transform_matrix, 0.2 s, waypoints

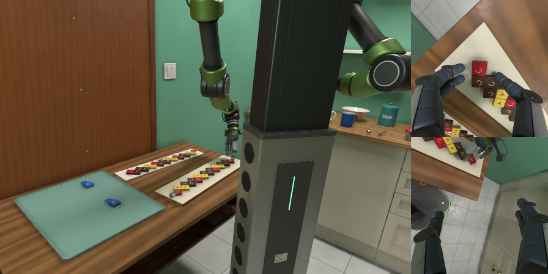R 203 -179 244, 56 0 -83, 72 -49 48, 126, tips 0 -75 146, 12 74 147, -12 74 147. L 401 -56 58, 0 0 -100, -99 15 0, 53, tips 0 35 145, 12 -34 146, -12 -34 146. Base. Camera -775 474 570, 90 -30 -31, -30 -95 5
right matrix: 0.408 0.722 0.558 0.203 0.869 -0.494 0.004 -0.179 0.279 0.484 -0.830 0.244; gripper: 0.126; thumb: 0.000 -0.075 0.146; index: 0.012 0.074 0.147; middle: -0.012 0.074 0.147
left matrix: -0.147 -0.989 0.003 0.401 -0.989 0.147 -0.004 -0.056 0.004 -0.003 -1.000 0.058; gripper: 0.053; thumb: 0.000 0.035 0.145; index: 0.012 -0.034 0.146; middle: -0.012 -0.034 0.146
base: 0.000 0.000 0.000

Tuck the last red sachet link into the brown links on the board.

right matrix: 0.408 0.722 0.558 0.203 0.869 -0.494 0.003 -0.179 0.278 0.484 -0.830 0.244
left matrix: -0.148 -0.987 0.059 0.401 -0.988 0.146 -0.047 -0.060 0.038 -0.065 -0.997 0.088; gripper: 0.055; thumb: 0.000 0.037 0.145; index: 0.012 -0.036 0.146; middle: -0.012 -0.036 0.146
